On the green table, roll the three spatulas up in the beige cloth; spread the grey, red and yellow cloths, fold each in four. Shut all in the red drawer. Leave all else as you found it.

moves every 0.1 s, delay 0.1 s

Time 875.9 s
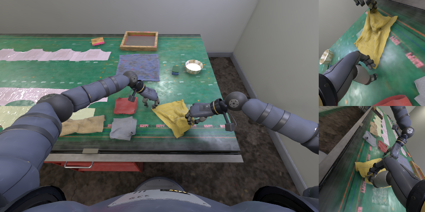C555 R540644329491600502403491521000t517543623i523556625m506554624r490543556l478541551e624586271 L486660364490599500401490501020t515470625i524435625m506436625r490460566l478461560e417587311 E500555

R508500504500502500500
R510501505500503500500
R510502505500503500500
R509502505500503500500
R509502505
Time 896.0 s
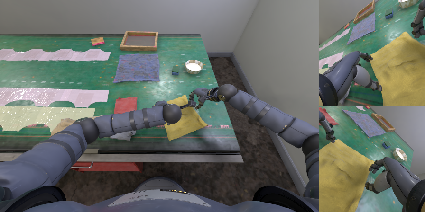C555 R549650361488599497461498592039t515520625i523574626m506574625r490540566l479539560e615593279 L506650343505600504539502408090t515506625i523401626m506401625r490460566l478461560e434607301 E500555

L501501499499501501500
L501502499
L501503500
L501503500
L500504499
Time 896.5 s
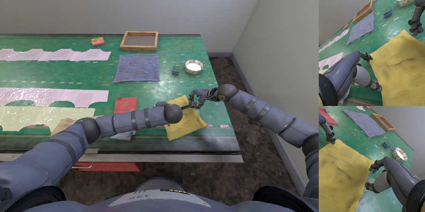C555 R549650361488599497461498592039t515520625i523574626m506574625r490540566l479539560e615593279 L507651342503600503537501407090t515506625i523401626m506401625r490460566l478461560e435608301 E500555

L500505499
L500506500
L501507500
L501508500
L500509499
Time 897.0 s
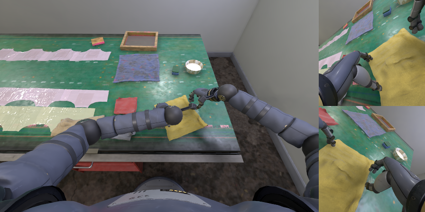C555 R549650361488599497461498592039t515520625i523574626m506574625r490540566l479539560e615593279 L507654342503600503537501407090t515506625i523401626m506401625r490460566l478461560e436609300 E500555

L500509499
L500508500e500500500
L500507500e500499501
L499505500
hold
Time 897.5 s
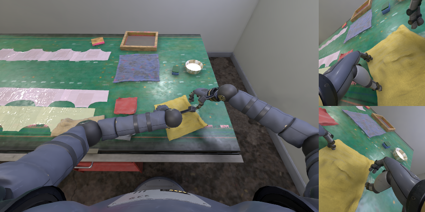C555 R549650361488599497461498592039t515520625i523574626m506574625r490540566l479539560e615593279 L507659342503600503537501407090t515506625i523401626m506401625r490460566l478461560e436609299 E500555

L500500500
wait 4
L500501500
hold
L500501500
L500502500
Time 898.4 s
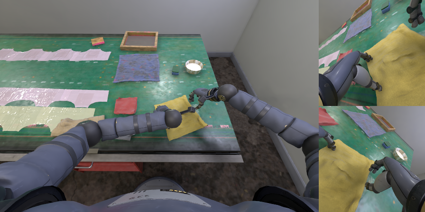C555 R549650361488599497461498592039t515520625i523574626m506574625r490540566l479539560e615593279 L507660342503600503537501407090t515506625i523401626m506401625r490460566l478461560e436610299 E500555

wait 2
L500501500
L500502500
hold
Lt501500499
hold
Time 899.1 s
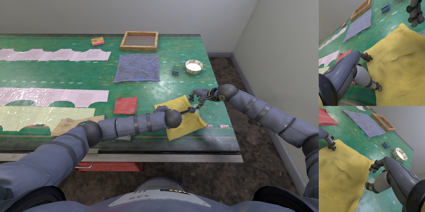C555 R549650361488599497461498592039t515520625i523574626m506574625r490540566l479539560e615593279 L507660342503600503537501407090t514506625i523401626m506400625r490460566l478461560e436610299 E500555

hold
Lt501500500
L498502499
L495502499
L493502499
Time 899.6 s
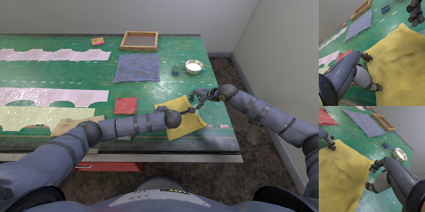C555 R549650361488599497461498592039t515520625i523574626m506574625r490540566l479539560e615593279 L506660342503600503537502407091t516506624i523401626m507400625r490460566l478461560e435610299 E500555

L491503499
L490503499
L489503499t498499501m498500500
L489503499t497498501
L489504499
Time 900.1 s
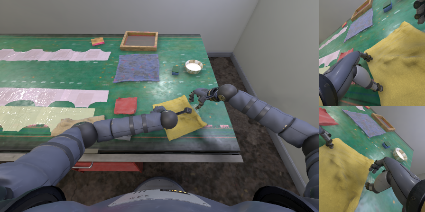C555 R549650361488599497461498592039t515520625i523574626m506574625r490540566l479539560e615593279 L503660342503600503537502407092t518508624i523401626m507401625r490460566l478461560e431610298 E500555

L488504498t495497500
L488504498t494496500
L488504499m498499500
L488504499t494496500
L488504499
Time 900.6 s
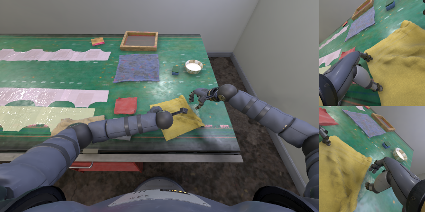C555 R549650361488599497461498592039t515520625i523574626m506574625r490540566l479539560e615593279 L498660342503600503537502407090t516506624i523401626m506401625r490460566l478461560e428610297 E500555

L489504498t494497501
L488504498
L488504499
L488504498m500500501
L489504498t497497500i500501500m500502500r500500499
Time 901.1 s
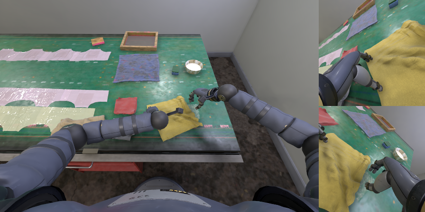C555 R549650361488599497461498592039t515520625i523574626m506574625r490540566l479539560e615593279 L494660341504600503538501407091t516507625i523401626m505401625r490460566l478461560e423610296 E500555

L490504499t499493501i500503500m500505500r500500497l501500498
L491504499t499491502i500504501m500506500
Lt498491502r500500497l501499497
Lt497493501i500501500m500502501r500500497
Lt496495500i500499499r500500497l500500498
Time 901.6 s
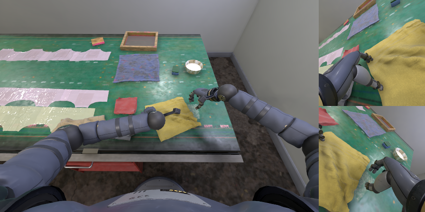C555 R549650361488599497461498592039t515520625i523574626m506574625r490540566l479539560e615593279 L491660341504600503538501407086t519506625i523405627m507405625r490460563l479460557e420610295 E500555

Lt497496500r500499498l500500498
Lt497497500m499500500
Lm499501500r500499500l501500500
Lt497498500r500500502l500500501
R497500500 L497501499500500501500l500500502
R495500499 L497498499r500500502
R492500498501501499500 L498494500r500500502l500501502
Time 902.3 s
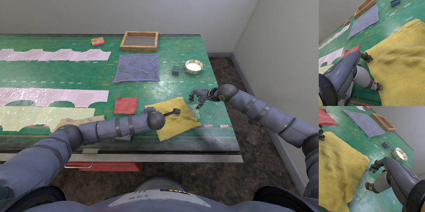C555 R549650361488599497461498592039t515520625i523574626m506574625r490540566l479539560e615593279 L491660341503600503538502407086t517505624i523404625m507405625r490459562l479460556e420610295 E500555

R490499497 L499489500501501500500
R491499497500501499500 L500489500t500502500i500497500m500495500r500500502l500501502
R493500498500501499500 L500492500r500500502
L501496500
L500498500
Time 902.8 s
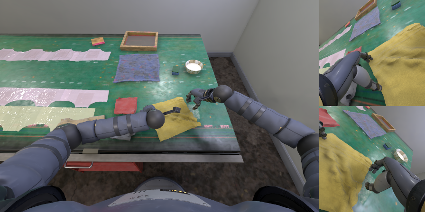C555 R544650360490599498463498593039t515520625i523574626m506574625r490540566l479539560e613595280 L491656340503600504537503407089t515505624i523401625m506402625r490459565l478461559e420609296 E500555

R500500500
hold
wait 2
R499501499 Lt500493500i500507500m500508500
R498502499 L501500500500500499500t500488500i500512500m500512500
R497502499500501500500 L501499501t500489500i500511500m500512500
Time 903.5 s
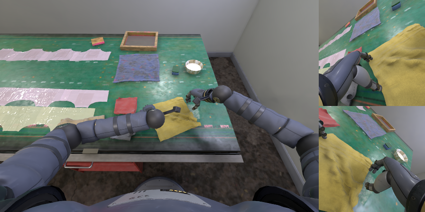C555 R544650360490599498463498593039t515520625i523574626m506574625r490540566l479539560e613595280 L491655340503600504537502407087t515504625i523403626m506403625r490459566l478461559e420609296 E500555

R497502499 L501499501t500490500i500511500m500512500
R497502498 L501499501501500499500t500489500i500511500m500512500
R497502498 L501499501t500490500i500511500m500511500
R496502499 L501499501500500499500t500491500i500505500m500505500
R496502499 L501499501t500497500i500504500m500503500
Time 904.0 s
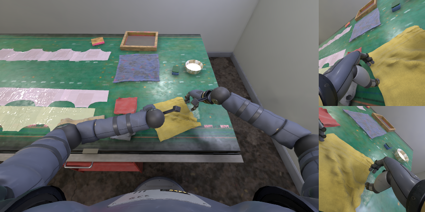C555 R542651359490599498464498593039t515520625i523574626m506574625r490540566l479539560e612596279 L491655341504600504537503407049t515486625i523422626m506423625r490459566l478461559e419609296 E500555

R497503499501501499500 L501499501500501499500t500497500
R497503499 L501499502i500503500m500502500
R497502499 L501499501501500499500t500493499i500505499m500504499r500500499l501499499
R497502499 L501499501t500499500i501500500m500501500r500500501l500500501
R497502498 L501499501500500499500i500499500m500499500l500500501
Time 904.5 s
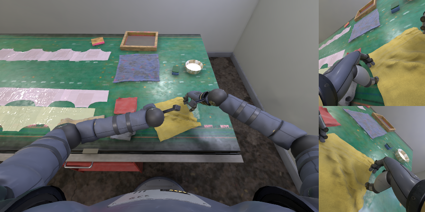C555 R541653359490600499464497593039t515520625i523574626m506574625r490540566l479539560e611598280 L492654342506600505536502407038t515480625i523428625m506427625r490459565l479461559e419608296 E500555

R497502498500501500500e500499502 L501499501
R497502499e499499502 Lt500501500i500499500
R498501500 L501499501
L501500501501500499500
L500500500
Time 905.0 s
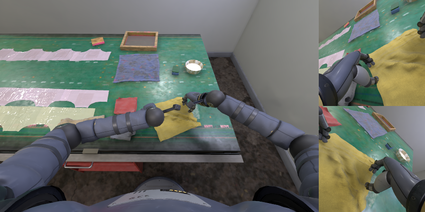C555 R539654358491600499465497594039t515520625i523574626m506574625r490540566l479539560e610598280 L492654342507600505536502407039t515480625i524426625m506426625r490459566l478461560e420608296 E500555

hold
hold
R500503500 L499503500
R500506500 L499506499
R500509500500500499500 L499509499499501501500
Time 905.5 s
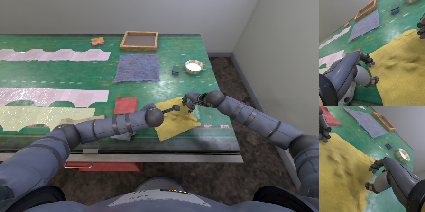C555 R539655358490600499465497594039t515520625i523574626m506574625r490540566l479539560e610598280 L492655342508600506536502407039t515480625i524426625m506426625r490459566l478461560e419609296 E500555

R500510499 L498510499e499499501
R500509499 L498509500
R500507500 L498506500
R500504500 L499504499
hold
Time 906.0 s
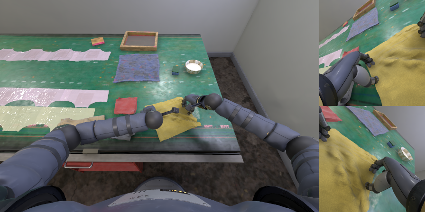C555 R539659358491600499465498594039t515520625i523574626m506574625r490540566l479539560e609600280 L492659342507600505535502406039t515480625i524426625m506426625r490459566l478461560e419609295 E500555

R500500500
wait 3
R500501500 L500500500
R500503500 L500502500
R499504500 L500504500
R499505499 L500504500
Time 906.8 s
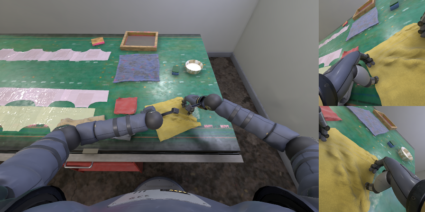C555 R539660358491600499465498594039t515519624i523574626m506574625r490540566l479539560e609600280 L492660342507600505535502406039t515480625i524426625m506426625r490459566l478461560e419609295 E500555

R500506499 L500505501
R500506500 L500505501
hold
Lt501501500
hold
Rt501501500
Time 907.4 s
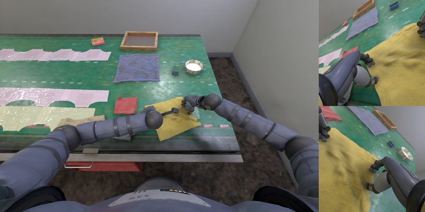C555 R539660359491600499465498594039t515519624i523574626m506574625r490540566l479539560e608601280 L492660343507600505535502406039t514480624i524426625m506426625r490459566l478461560e419609295 E500555

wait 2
Rt501508500i500490499m500492500 Lt501493500i500508500m500508500
Rt501512500i500488499m500488500 Lt501489500i500512500m500512500
Rt501509500i500494500 Li500508500
Rt501500499i500496500 Lt501501500i500505500m500506500
Rt501508498m500498499 Lt501494499i500503499m500502499
Rt502516496i499493498m500496497r500500498l500500498 Lt502486497i499507498m500505498r500500497l501500498
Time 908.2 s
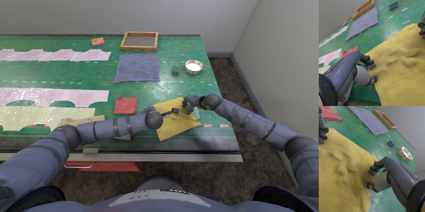C555 R539660359491600499465498594026t514522625i523564625m506562625r490540566l479539560e608601281 L492660343507600505535502406025t514477625i524436626m506437625r490459566l478461560e419609296 E500555

R500505501t502525494i499491497m500493497r500500497 Lt503477494i498509497m500508497
Rt503525494i499492497m499493497r500500497l501500497 Lt503475493i498508497m500508497l501500497
Rr500500497 Lt502483495i499506499m500506498r500500497l501500497
R500503500i500496499m500497499r500500497l501501498 Lt500492498
R501503499t500505499i500497500m500498501r500500497l501500498 L500503499t500494498m500502500r499500497l500500498
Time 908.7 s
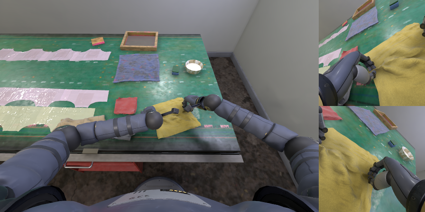C555 R539661358491600499465498594000t516541620i522555623m506555621r490540563l479539557e608601279 L492661342507600504535502406001t516461621i522444623m506445622r491460563l479461557e419609295 E500555

R500504500t500503500r500500497l500500498 Lt500496499i500504499m500501500r499500497l500500498
R500505500t500501501i500498501m500499501l500500498 L500504500t499499501i500503500m500500501l500500498
Rt499499501r500501497l500500498 L500505500t499502501i500502500m500499501r500499497l500499498
R501506499t499498502i500500501m500500502l500501498 Lt499503501
Rt499497501 Lt499503501i500501500m500499501r500498499l500499500
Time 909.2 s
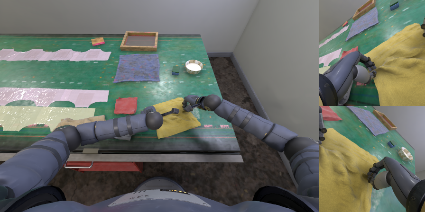C555 R539661359491600500465497594000t516540622i523554624m506554623r490540559l479540553e608601280 L492661343507600505535502407001t516461622i523445625m506445623r490460559l479461553e419610295 E500555

Rt499496502m500501502r499501501l500501500 Lt499504502m500499502r500499501
Rr499501502l500500502 Lt499505502i501500501m500498502r500500503l500500502
Rt499495502r500500503l500499503 Lr500501503l500500503
Rr500500503l501499503 Lr500501503
Rr500500503l501499503 Lr500501503l501501502
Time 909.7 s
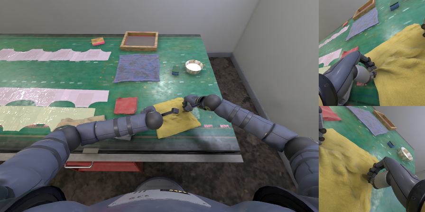C555 R539660359491600500465497594000t516540623i523554625m506553623r490541559l478540554e608601280 L492660343507600505535503407001t516462623i523445625m506446623r490459560l478460555e419610295 E500555

Rt499500500i500498500m500500501r500500503 Lt499500500i500502499m500500501l501501502
Rt500507497i499495498m500497499r500500501l500501500 Lt500493498i499506498m500503499r500499500l501500500
Rt501514494i499491496m500493497r500500497l500501498 L501505499t501486495i498509496m499506497r500499497l500499498
R501506498t501515494r500500497 Lt501485494i498510496m499507497
Ri498492497m500493497r500500497l500501498 L500505499t501485494r500500497l500500498
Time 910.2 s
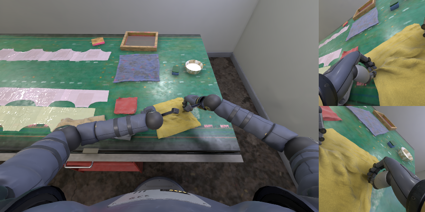C555 R539661359491600500465497594000t516540622i523553624m506553623r490541561l478540555e608601280 L492660343507600505535502407000t516461622i524446625m506446623r490459561l479460556e419610295 E500555

Rr500501497l500501498 Lr500500497l500499498
Rl500501498 Ll500499498
R500506499i498491497r500501498l500501498 Lt501485494r500499498l500499498
Rr500501498l500500498 Lr500499498l500499498
Rt501515494m499493497 Lm500508497
Rm499492497 Lr499499499
L500506499
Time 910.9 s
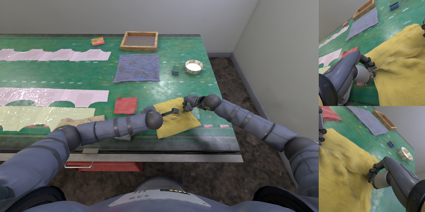C555 R539660359491600500465497594000t516540623i522552625m506552623r490543556l478542551e608601280 L492660343507600505535503406000t516461622i524446625m506447623r490458556l478458551e419610295 E500555

Rt501516494
L500505499t501484494
hold
Li497510496
Ri499491496
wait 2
R501505499 L500504499
R501503499 L500502499
R501501499 L500499499i498511496
R501498499 L500497499
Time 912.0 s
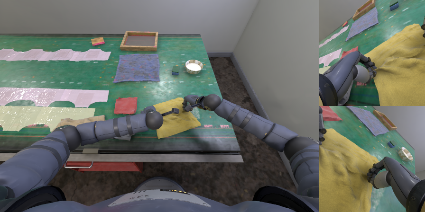C555 R539660359491600500465497594000t516540623i524552625m506552624r490543556l478542551e608601280 L492660342507600505535502406000t516461623i523446625m506447624r490457556l478458551e419609295 E500555

R501496499 L500495500
R500494499t501516493m500492496 L500493500t501483494m500508497
R500493500 L500493500
R500493500 L500494500i498511496m499508496
R500493500 L500494500t501482493m499509496
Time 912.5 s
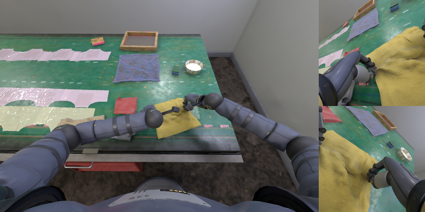C555 R539658358491600499465498594000t517541623i524552625m507551624r490543556l478542551e609600280 L492657342507600505535502406000t516461623i524446625m507447625r490457556l478458551e419609295 E500555

R500493500 L500494500
R500494500 L500494500i497511496
R500494500 L500493500i496512496m499509495
R500494500 L500493500
R500494500 L500494500t501480492i497512495m499510495
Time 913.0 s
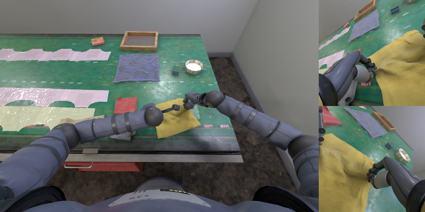C555 R539654358491600499465498594000t517541623i524552625m507551624r490543556l478542551e610599280 L492653342507600505535502406000t516462624i524448626m506448625r490457556l478458551e419608296 E500555

R500495500 L499495500
R500496500 L499497500
L500499499
hold
L500500500
L500500500
